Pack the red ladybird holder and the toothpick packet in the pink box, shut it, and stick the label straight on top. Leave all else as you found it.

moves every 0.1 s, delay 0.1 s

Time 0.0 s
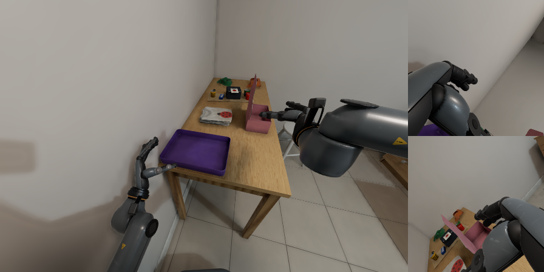C540 R560557346456525586589503545096t517487622i529606624m506607625r482607621e625531238 L463592330574487567565543437096t517513622i529394623m506393625r482393621e436620197

hold
B500500498
B500500492
B500500484
B500500475
R501500499 L501500500 B500500467
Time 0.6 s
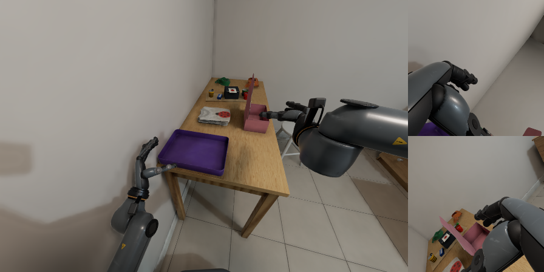C540 R560557345456525586589503545096t517487622i529606624m506607625r482607621e625531238 L463592330574487567565543437096t517513622i529394623m506393625r482393621e436620197

B500500460
B500500453
R501500500 B500500448
B500500442
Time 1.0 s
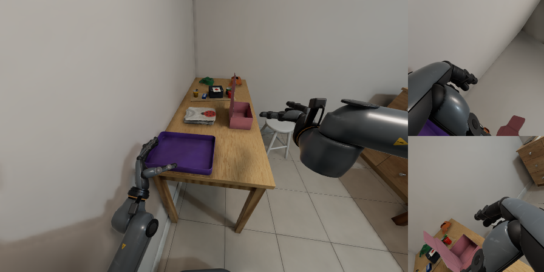C540 R561557345456525586589503545096t517487622i529606624m506607625r482607621e625531238 L464592330574487566565543437096t517513622i529394623m506393625r482393621e436620197

L501499500 B500500436
B500500431
B500500427
R500500499 B500500423
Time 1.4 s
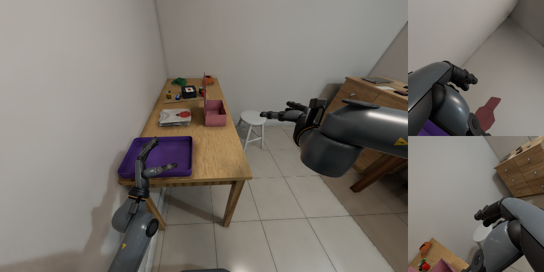C540 R561557345456525586589503545096t517487622i529606624m506607625r482607621e625531238 L464592330574487566565543437096t517513622i529394623m506393625r482393621e436620197

L500500500 B500500421
B500500417
B500500417
B500500415
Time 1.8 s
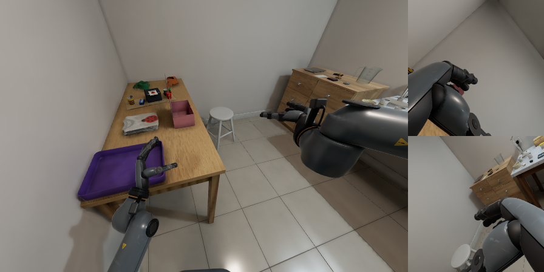C540 R561557345456525586589503545096t517487622i529606624m506607625r482607621e625531238 L464592330574487566565543437096t517513622i529394623m506393625r482393621e436620197

B500500417
R500499500 B500500417
B500500418
B500500421
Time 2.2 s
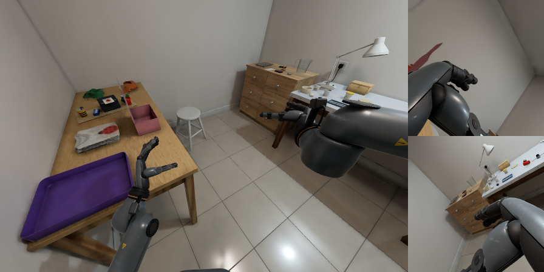C540 R561557345456525586589503545096t517487622i529606623m506607625r482607621e625531238 L464592330574487566565543437096t517513622i529394623m506393625r482393621e436620197

B500500424
B500500429
B500500433
B500500439
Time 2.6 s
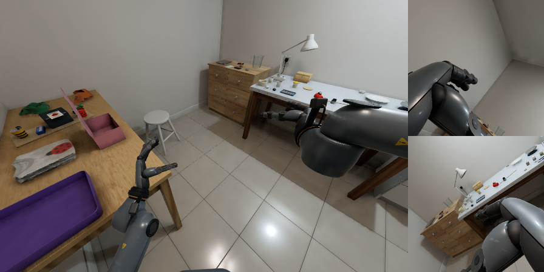C540 R561557345456525586589503545096t517487622i529606623m506607625r482607621e625531237 L464592330574487566565543437096t517513622i529394623m506393625r482393621e436620197

B500500445
R499500500 B500500451
B500500458
L499500500 B500500466
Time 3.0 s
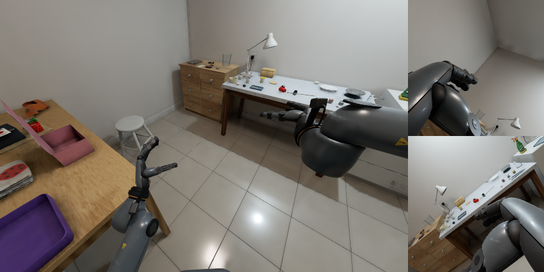C540 R561557345456525586589503545096t517487622i529606623m506607625r482607621e625531238 L464592330574487567565543437096t517513622i529394624m506393625r482393621e436620197

B500500473
R499500500 L499500499 B500500481
B500500488
R499500501 L499500500
